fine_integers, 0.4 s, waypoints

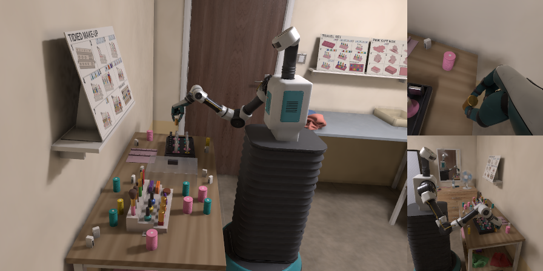R 558 -351 122, 7 25 -97, 97 -25 1, 7, tips 15 30 125, 15 60 126, 6 44 67, -9 40 59, -21 40 54. Base. Camera 467 1371 751, -5 -92 -39, -100 2 8
55783,-35145,12207,-23447,-18247,-3157,732,1511,2971,12464,1538,6040,12617,616,4365,6707,-943,3994,5898,-2110,3964,5367,0,0,0

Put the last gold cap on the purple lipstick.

55783,-35145,12807,-23397,-18216,-2970,0,1590,3901,12263,1642,5169,12372,620,4473,6476,-1000,4253,5733,-2140,4130,5191,-82,-8,6
